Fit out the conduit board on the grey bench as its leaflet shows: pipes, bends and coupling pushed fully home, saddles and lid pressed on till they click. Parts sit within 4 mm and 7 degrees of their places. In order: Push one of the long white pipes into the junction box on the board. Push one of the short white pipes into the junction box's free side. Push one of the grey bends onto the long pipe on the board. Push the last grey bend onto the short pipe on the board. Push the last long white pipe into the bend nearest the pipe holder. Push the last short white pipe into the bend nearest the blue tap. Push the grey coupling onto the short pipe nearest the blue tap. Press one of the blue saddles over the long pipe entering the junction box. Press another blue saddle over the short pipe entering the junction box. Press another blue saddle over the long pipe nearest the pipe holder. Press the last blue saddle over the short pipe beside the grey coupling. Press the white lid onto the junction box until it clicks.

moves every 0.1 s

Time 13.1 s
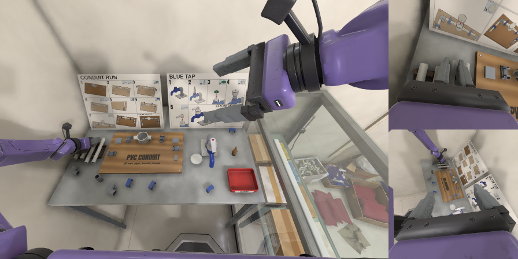C551 R509548308428558539519463591094e622542254 L371667366509570571599486501015e380564276

hold
hold
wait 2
L500492500
L501483500500501500500
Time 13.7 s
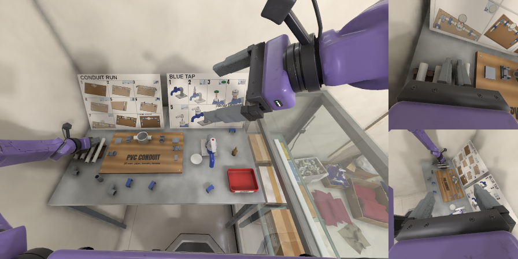C551 R509548308428558539519463591094e622542254 L371667366509570571599486502014e380564276

L508473501500505500500
L519468500500510501500e512468504
L538466501500518502500
L555467501500526503500
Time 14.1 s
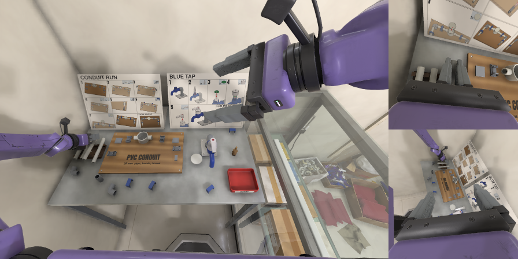C551 R509548308428558539519463591094e622542254 L375659366514570570599487494014e383556276

L570472502500533503500
L579478502500538503500
L584485501501540503500
L586490501501540503500
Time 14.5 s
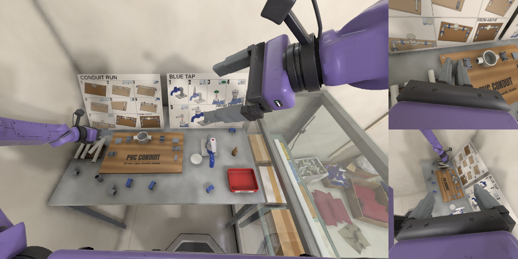C551 R509548308428558539519463591094e622542254 L397651367535570562591491459014e390548281

L587494501501540502500
L588497501501540502500e536501530
L588500501502540502500e539505531
L588503501502539502500
